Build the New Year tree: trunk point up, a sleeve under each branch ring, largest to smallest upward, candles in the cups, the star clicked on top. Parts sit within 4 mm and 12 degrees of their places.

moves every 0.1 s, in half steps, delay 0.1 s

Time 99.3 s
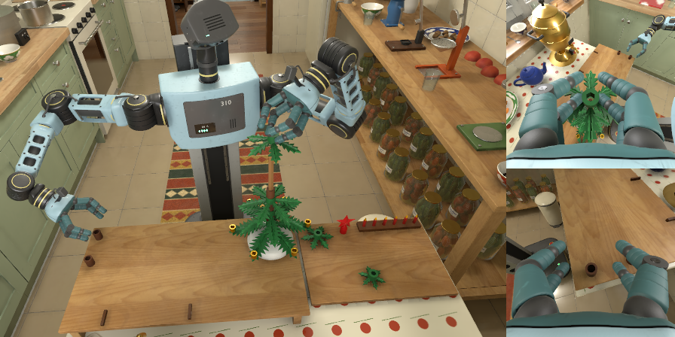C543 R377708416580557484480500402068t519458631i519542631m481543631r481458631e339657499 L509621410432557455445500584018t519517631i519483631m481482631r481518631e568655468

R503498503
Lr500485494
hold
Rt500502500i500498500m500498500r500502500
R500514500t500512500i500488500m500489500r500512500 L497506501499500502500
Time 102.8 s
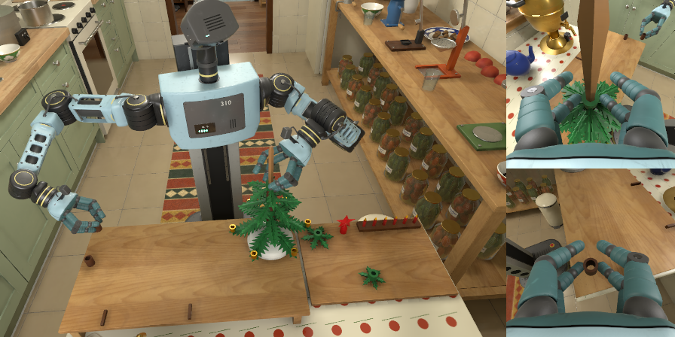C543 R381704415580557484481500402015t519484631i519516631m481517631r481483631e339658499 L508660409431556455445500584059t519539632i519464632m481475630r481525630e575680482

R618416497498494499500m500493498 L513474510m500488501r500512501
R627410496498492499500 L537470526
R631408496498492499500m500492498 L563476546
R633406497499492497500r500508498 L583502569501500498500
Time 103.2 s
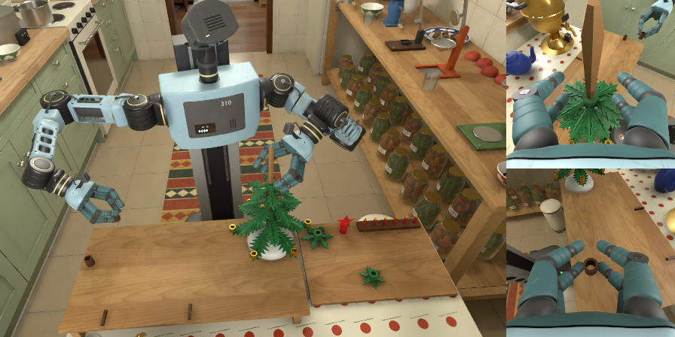C543 R404689414580558488485500401015t519484631i519516631m481517631r481483631e339656493 L511656412431556454445500583072t519544631i519456631m481457631r481543631e578679485

R635406498499492497500 L590534587502500495500r500501500
R633406497501492498500 L588566595506500492500
R633404497501492498500 L585592594508502488500
R631404496499492497500r500508497 L579612578510502487500e511520635
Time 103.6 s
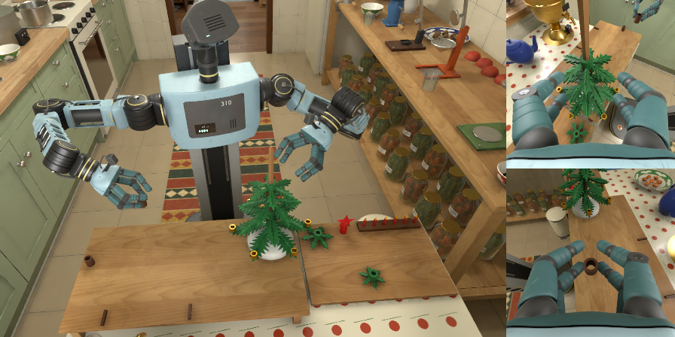C543 R425674413581558492490500401015t519484631i519516631m481517632r481483632e339655481 L525661424432558454444500583073t519545631i519456631m481456631r481544631e584681501

R632406494499494497500m500491497 L574628556511502485500e492536609
R632406494499494497500e562482364 L565640525511502485500
R632406494499492497500r500508497e578468368 L559648496511502485500
R632406494499492497500 L550648468509500484500
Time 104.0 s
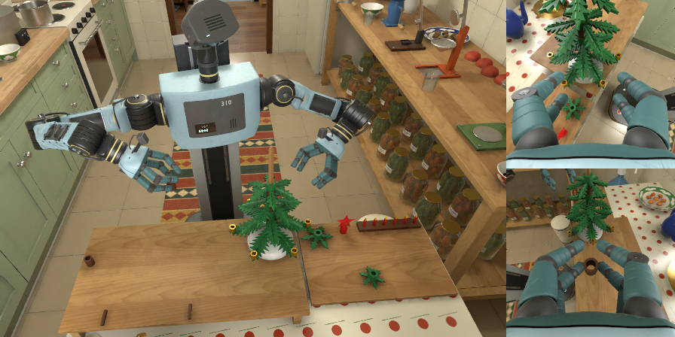C543 R451656412581558496495500400015t519484631i519516631m481517632r481484631e350653451 L540685434437566459445500584073t519545631i519456631m481456631r481544631e583688523

R634406495499492497500m500490497 L539644448509500484500
R633406497499494497500 L526632439508500486500
R631406496499494497500m500490496 L512618440505498489500
R631406496499494497500e629432440 L500592456503498493500
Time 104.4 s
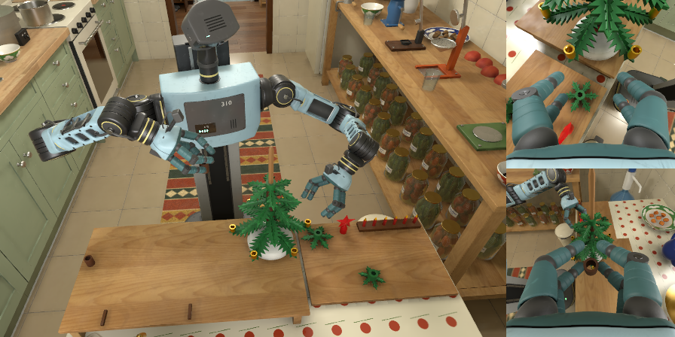C543 R472641411581558500500500400015t519484631i519516631m481517632r481483631e365646436 L547708427441572462445499584073t519545631i519456631m481456631r481544631e582691520

R631406496499494497500m500490496e634430456 L493564473
R624418497499494497500r500509497e629436473 L491536487
R613434499 L494516495
R589462499499498497500
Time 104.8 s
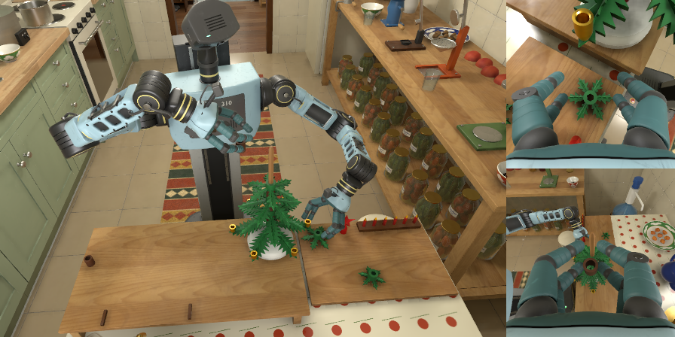C543 R495625410581558504505501400015t519484631i519516631m481516631r481483631e388633427 L547721420444574464445499583073t519545631i519456631m481456631r481544631e579696516

R562486500m500490496
R533500500498500499500r500510497
R513502500
hold
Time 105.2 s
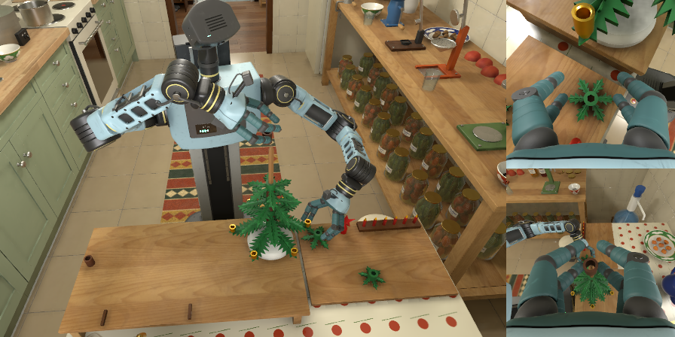C543 R509621410581558505506501400015t519484631i519516631m481516631r481483631e401629426 L546722420444574463445500583073t519545631i519456631m481456631r481544631e579696515

hold
Rr500510496
Rr500511496
hold
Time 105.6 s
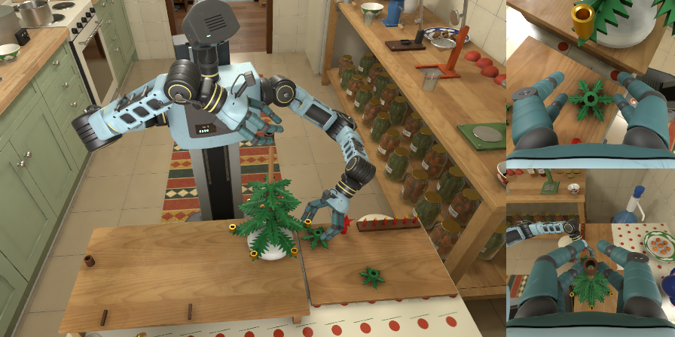C543 R509621410581558505506500400015t519484631i519516631m481517631r481483631e402629426 L546722420444574463445500583073t519545631i519456631m481456631r481544631e579696515

hold
Rm500489496
hold
R495500502m500489497 L496498500
R493500501 L494498499
hold
Rm500488496r500511496
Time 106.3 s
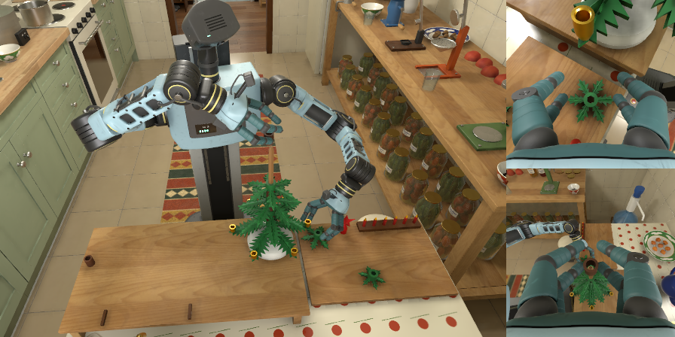C543 R509621410581558505506500400015t519484631i519516631m481517631r481483631e401629426 L546722420444574463445500583073t519545631i519456631m481456631r481544631e578696515

hold
R497498503
hold
R499504502499500497500 L499510502t500489500i500512500m500512500r500488500
R505514502 L500526504
R507524503500500496500r500512496 L502538505t500489500i500512500m500512500r500488500
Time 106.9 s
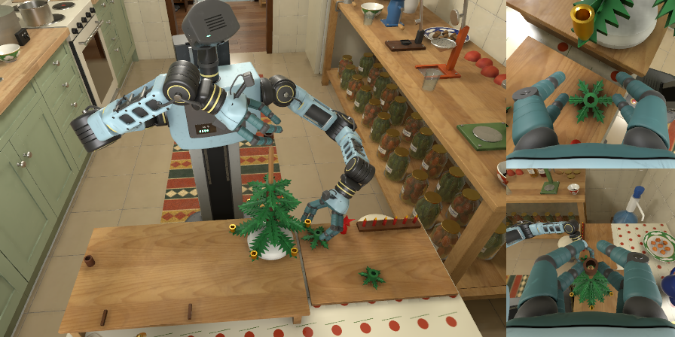C543 R509622410582557505506500400015t519484631i519516631m481517631r481484631e401630426 L546724420444574463445500583058t519537632i519463631m481463631r481537631e578697515

R505532504m500488495 L500536504t500488500i500512500m500512500r500488500
R501544503 L499524502t500488500i500512500m500512500r500488500
R499560502 Lt500487500i500512500m500512500r500488500
R497578501e477532492 Lt500498500i500503500m500502500r500498500
